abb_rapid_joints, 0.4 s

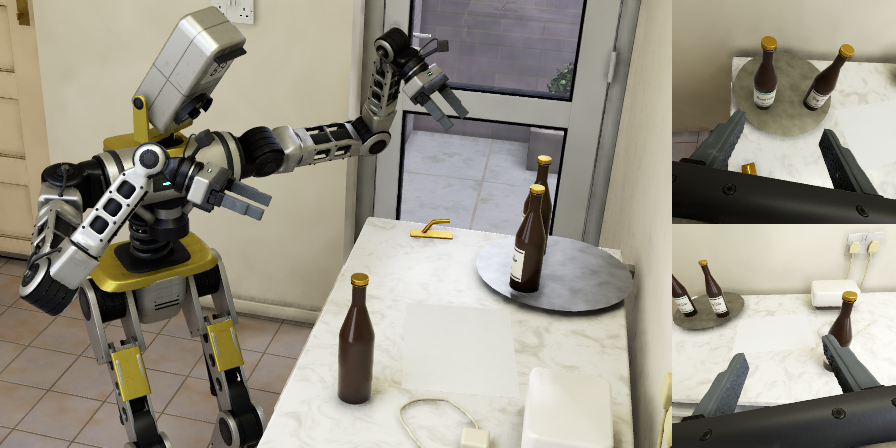R joints 75 26 -38 120 -120 76 20, 455 11 1185, 61 72 -33, 79 -59 16, 76. L joints 154 97 -89 108 -110 112 24, 304 562 1210, 66 38 -65, 50 -87 -1, 76. Torso joints 347. Camera 1824 -700 1922, -75 48 -45, 52 85 3
T_ROB_R: MoveAbsJ [75.2,25.6,-38.4,119.8,-119.9,75.5,20.0], vmax, fine, tool0;
T_ROB_R: g_MoveTo 76.0;
T_ROB_L: MoveAbsJ [153.7,96.8,-89.5,108.2,-109.8,111.6,24.1], vmax, fine, tool0;
T_ROB_L: g_MoveTo 76.5;
Set_torso [347.5];

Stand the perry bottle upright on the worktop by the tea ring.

T_ROB_R: MoveAbsJ [80.7,15.8,-47.9,110.3,-138.5,83.1,34.9], vmax, fine, tool0;
T_ROB_L: MoveAbsJ [147.6,97.0,-83.2,110.7,-108.5,113.0,27.2], vmax, fine, tool0;
Set_torso [350.0];
